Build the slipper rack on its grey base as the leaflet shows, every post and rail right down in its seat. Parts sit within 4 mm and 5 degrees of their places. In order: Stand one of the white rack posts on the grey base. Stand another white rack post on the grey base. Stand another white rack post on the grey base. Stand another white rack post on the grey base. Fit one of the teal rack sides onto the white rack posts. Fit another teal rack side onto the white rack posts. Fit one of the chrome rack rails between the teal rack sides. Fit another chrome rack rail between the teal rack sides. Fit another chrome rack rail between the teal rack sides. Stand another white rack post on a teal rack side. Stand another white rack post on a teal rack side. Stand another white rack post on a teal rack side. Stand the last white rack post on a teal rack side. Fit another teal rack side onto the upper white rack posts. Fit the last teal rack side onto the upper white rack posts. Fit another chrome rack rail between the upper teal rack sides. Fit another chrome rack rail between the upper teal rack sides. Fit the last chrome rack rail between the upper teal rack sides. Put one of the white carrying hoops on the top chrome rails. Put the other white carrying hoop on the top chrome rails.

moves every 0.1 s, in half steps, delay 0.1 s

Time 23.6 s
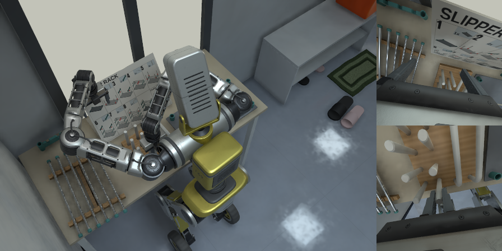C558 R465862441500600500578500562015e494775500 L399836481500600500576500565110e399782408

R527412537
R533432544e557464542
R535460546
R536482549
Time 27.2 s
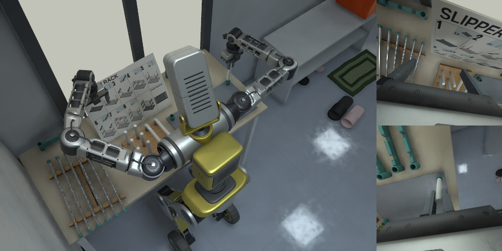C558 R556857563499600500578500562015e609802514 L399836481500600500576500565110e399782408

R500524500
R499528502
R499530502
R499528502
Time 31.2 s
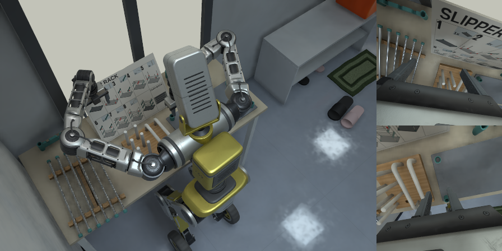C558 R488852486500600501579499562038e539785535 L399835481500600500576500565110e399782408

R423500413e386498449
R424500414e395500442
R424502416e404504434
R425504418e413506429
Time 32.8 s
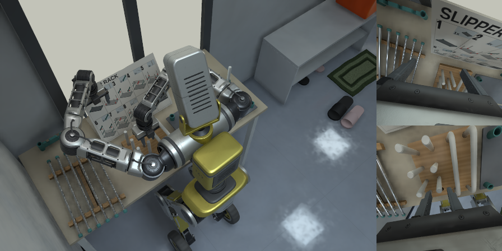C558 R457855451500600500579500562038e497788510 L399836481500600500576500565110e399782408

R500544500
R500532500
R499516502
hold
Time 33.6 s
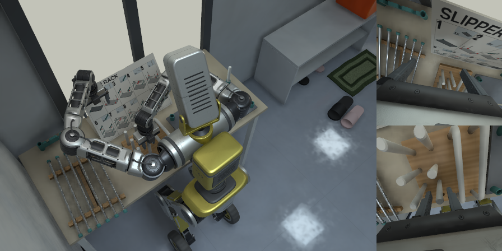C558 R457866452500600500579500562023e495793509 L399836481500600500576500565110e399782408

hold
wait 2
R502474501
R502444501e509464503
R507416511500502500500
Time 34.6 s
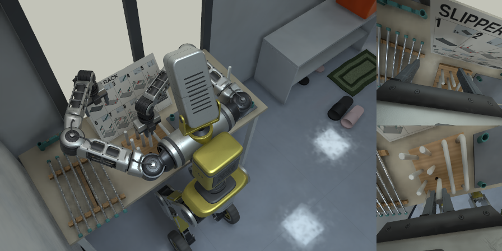C558 R459846456499600500581500559015e502782514 L401836480500600500576500565076e399782408

R529482549501512498500 L583530468
R539494563501514498500 L590532466500502500500e498502489
R552498580500518500500 L590532466e499498496
R563500586500520500500 L592532467500502500500e499502502
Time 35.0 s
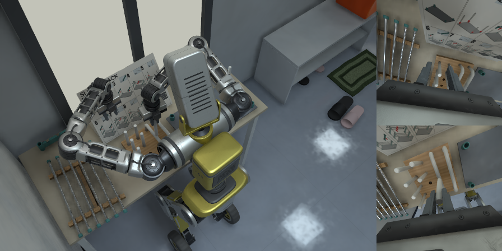C558 R466840467500600501586500552015e513779522 L417842474499600500577500564037e398784404

R567502585501520498500 L592534467e500504511
R571504582501522498500 L590532466499502497500e503502520
R574506579500524500500 L588530467499502497500e505500527
R580508575500524500500 L573526475e505500527
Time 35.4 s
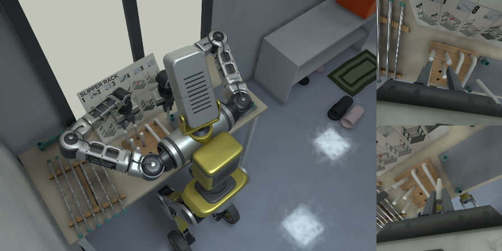C558 R480840486500600500593500538015e535781533 L437849466499600500578500563037e398784407

R583510572501524498500 L552518480
R585510566501524498500 L527510488
R588508563501524498500e626520492
R591508560501524498500e628524480
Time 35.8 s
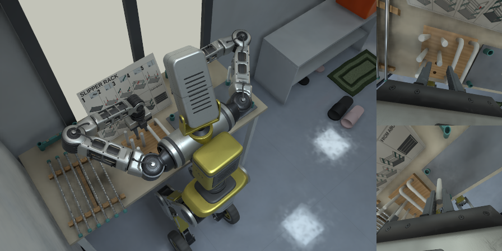C558 R498842501499600500598501520015e561786537 L448853462500600500578500562037e399784411

R593508556500524500500e627532466
R596510551500524500500 L499498502500502500500
R598510547501524498500
R600510542501524498500 L500500500
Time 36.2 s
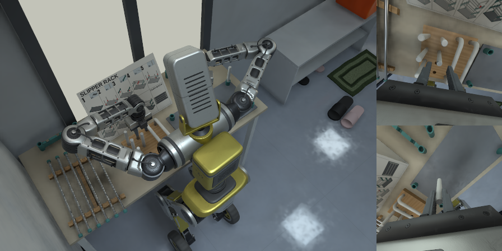C558 R518844513499600500600501503015e589792529 L448853462500600500578500562037e399784411

R604510537501524498500
R605510533501524498500
R606510529501524498500
R606510523501522498500e566550398
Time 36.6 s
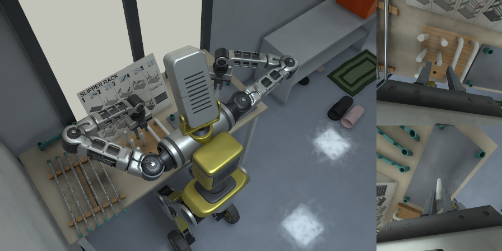C558 R540846521499600500599501485015e611802512 L449853462500600500579500562037e399784411

R608510517500522500500e553542393
R608510513500522500500e548516388
R609510509501524498500e539486389
R605510508501524498500e528476397
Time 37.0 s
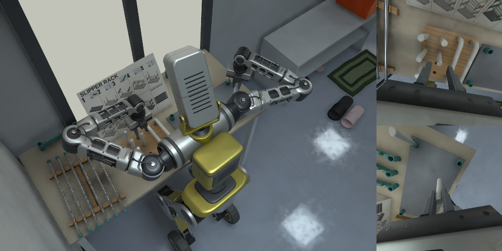C558 R563849524499600500595501469015e624810488 L449853462500600500579500562037e399784411

R597512507501520498500e515486416
R571522504501512498500
R540532501
R516522502500502500500
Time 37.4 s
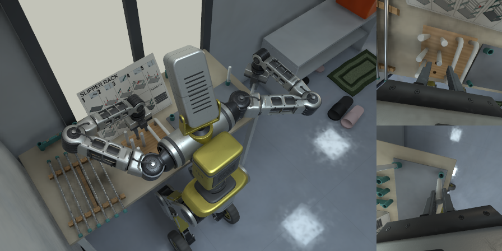C558 R583852525499600500590500455015e628807470 L449853462500600500579500562037e399784411

hold
hold
hold
hold
R499508502503500499500
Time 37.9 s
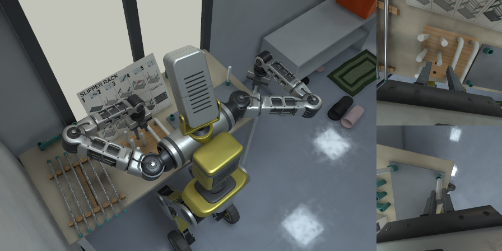C558 R585855525500600500589500455015e628807468 L448853462500600500579500562037e399784411

R497516503
R497520501503500499500
R500520500
R501524498
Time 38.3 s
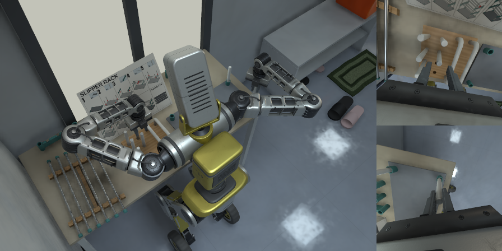C558 R585858526500600502589500455015e628807468 L448853462500600500579500562037e399784411

R500526500e497506501
R500528500e497508503
R500526500
R500516500
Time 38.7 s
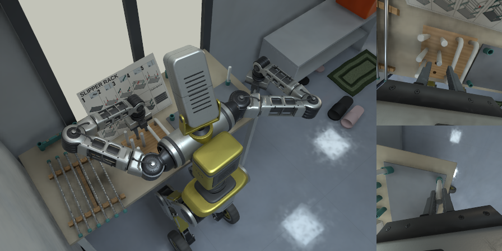C558 R585864526501600502589500455015e628808467 L448853462500600500579500562037e399783412

hold
hold
R500500500
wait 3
R500500500500500500523 L500516500
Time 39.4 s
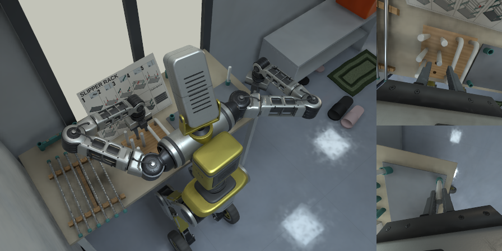C558 R585865526501600502589500455015e628808467 L448853462500600500579500562037e399784412

L500532500
L500546500
L500548500
L500542500
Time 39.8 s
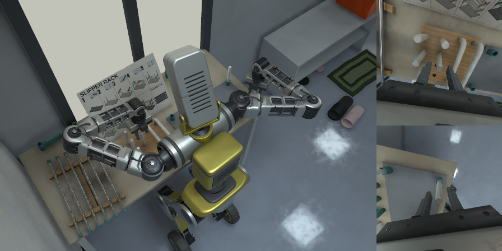C558 R585865526501600502589500455038e628808467 L448860462500600500579500562037e399787413

L500532500
L500518500
hold
hold
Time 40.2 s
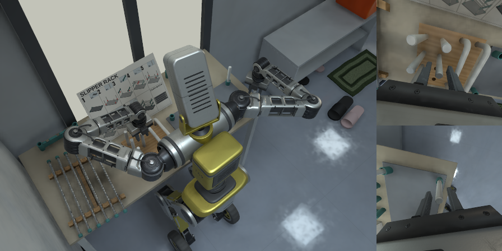C558 R585865526501600502589500455038e628808467 L448866462500600500579500562037e398791414

L500500500500500500462
hold
hold
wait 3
R500474500 L500474500
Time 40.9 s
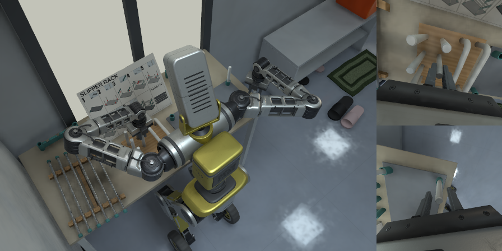C558 R585865526501600502589500455038e628808467 L448866462500600500579500562014e398791414

R499450504500500500503 L502444501
R499444515500496500500 L509418505e508452494
R497456533498492499500 L521406514e514444507
R491476562498484499500e491496567 L539410527e523446530
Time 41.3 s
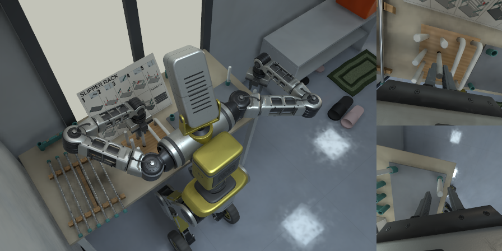C558 R585856527501600502590500456041e628807469 L449856462500600500579500562014e399785413

R483496585500478500500e484496588 L556426539
R475510599500472500500e476492598 L568454554
R467514605500466500500e469486599 L573480564
R459516604500464500500e458488602 L571496574
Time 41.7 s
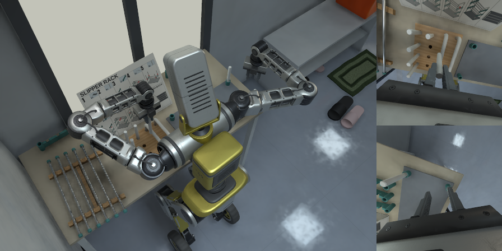C558 R582854544500600501595500470041e625805486 L460840470500600500579500562014e406775424

R450518599500462500500 L566504583
R439518593500462500500 L556520588
R429520585500462500500 L545536590
R419522573502462501500 L535546587
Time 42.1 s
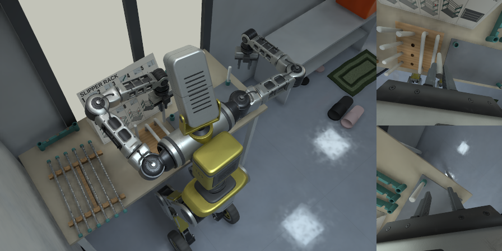C558 R571858565500600500600500497041e615802507 L475841487500600499579501562014e419776442

R410522562502462501500 L526548577
R402522548500462500500 L515548552
R397522538501462498500 L505546529e519524519
R393520528502464501500 L500530513e506510506
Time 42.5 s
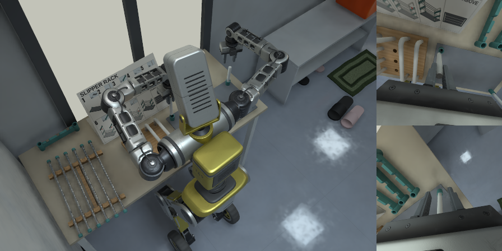C558 R553862579500600499597500525041e599801524 L481851503500600499579501562014e430784454

R392520517502466501500
R391520508500468500500
R393520502500470500500e417502532
R411518498500476500500e431500520 L498500499
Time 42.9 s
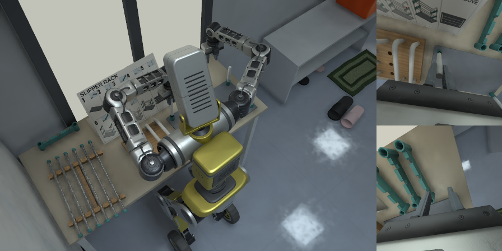C558 R529867583500600500587500549041e581802534 L481854504500600500579500562014e431785455

R435510498502484501500
R467506497502492501500
R490502499
R500500500499500502500
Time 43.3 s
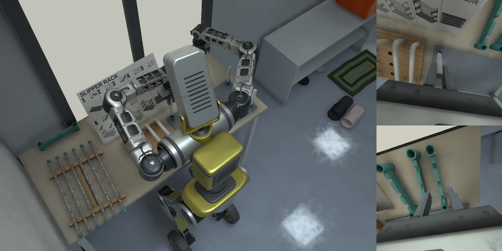C558 R515869583501600500580500560041e569802537 L481854504500600500579500562014e431785455

hold
hold
L500508500
L500516500502500501500
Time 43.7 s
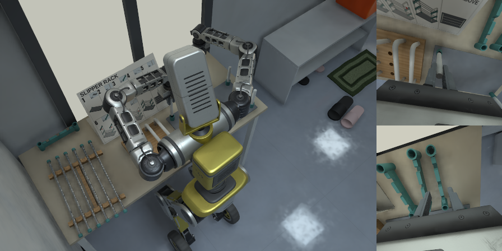C558 R515869583500600500580500560041e569802537 L481854504500600500579500562014e431785454

L500520500
L500522500
L500526500
L500528500
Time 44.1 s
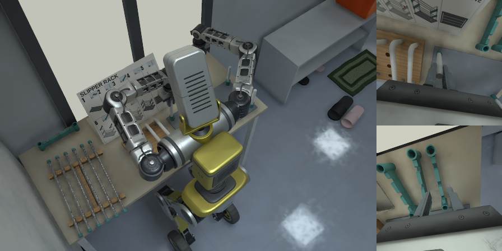C558 R515869583500600500580500560041e570802537 L481858504500600501579500562014e431787455

L500530500
L500528500
L499518502
hold
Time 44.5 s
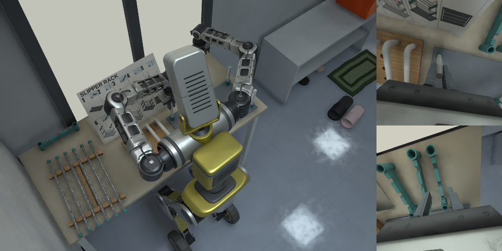C558 R515869583500600500580500560041e570802537 L481865504500600501579500562014e431790456

hold
L500500500
hold
hold
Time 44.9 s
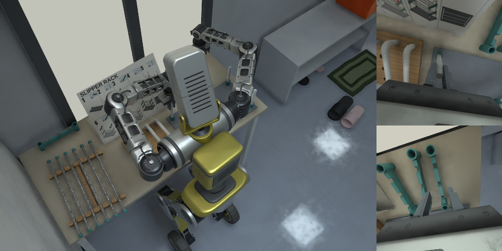C558 R515869583500600500580500560041e570802537 L481865504500600501579500562014e431791456

hold
L499500502500500500523
hold
hold
hold
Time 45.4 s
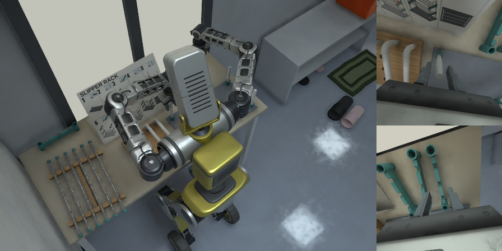C558 R515869583500600500580500560041e570802537 L481865504500600500579500562037e431791456

hold
L500482500
L501460498
L499446491
L497444480
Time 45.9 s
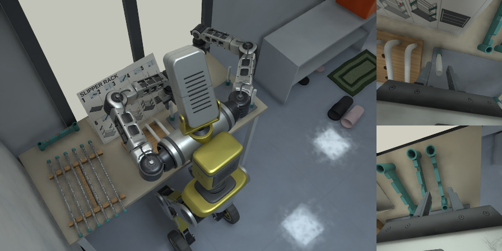C558 R515869583500600500580500560041e570802537 L481861504500600501579500562037e431789455

L491460461
L485482440
L475496421e452478455
L463498413e447478445
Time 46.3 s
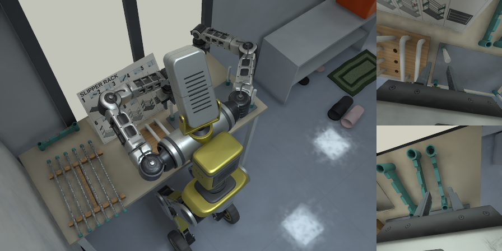C558 R515869583500600500580500560041e570802537 L479852496500600501579500562037e425783450

L447500416
L434500424498498499500
L422500438
L412502456
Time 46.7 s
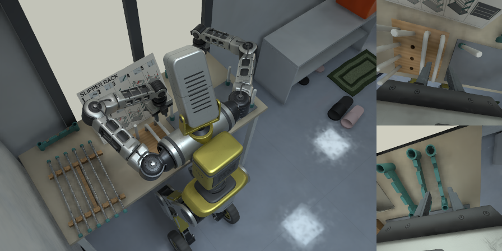C558 R515869583500600500580500560041e570802537 L468852479500600501578499562037e412780436

L403504474
L402506489e467508431
L416506498
L438504501
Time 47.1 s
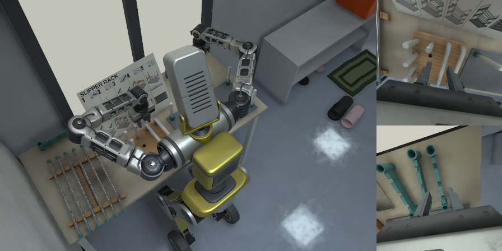C558 R515869583500600500580500560041e570802537 L449853472500600501578499562037e402782419

L466502501
L487500502
hold
hold
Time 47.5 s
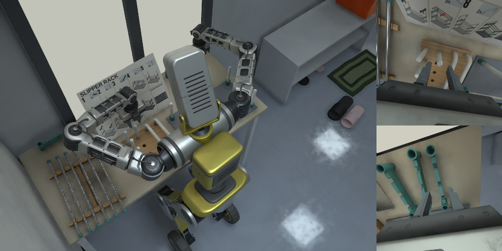C558 R515869583500600500580500560041e570802537 L440853472500600500578500562037e400784414

L502516501
L502532501
L502546501
L500548500
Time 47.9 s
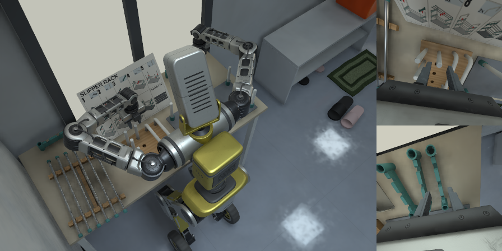C558 R515869583500600500580500560041e570802537 L440856473500600500578500562037e400785415

L500544500
L500532500
L500518500
hold
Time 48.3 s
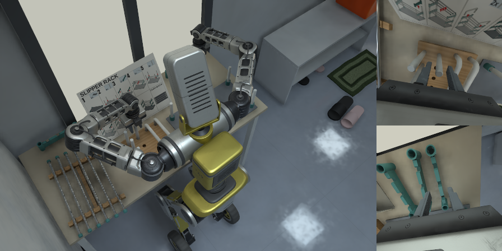C558 R515869583500600500580500560041e570802537 L440866473500600500578500562037e399790417

hold
L500500500498500499462
hold
hold
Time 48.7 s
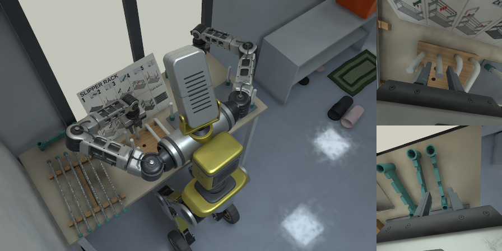C558 R515869583500600500580500560041e570802537 L440866473500600500578500562025e399790417

hold
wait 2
L500472500e500480494
L503442499500502500500e503464491
L515418499502508501500
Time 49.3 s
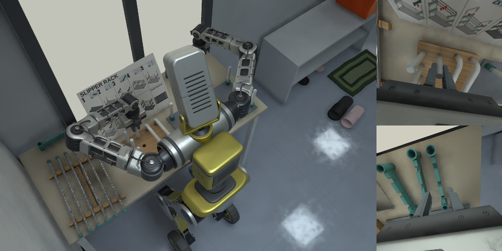C558 R515869583500600500580500560041e570802537 L440864473500600499578500562014e400789417

L530412498500516500500
L546418497500524500500
L556434497500530500500
L554454496498528499500
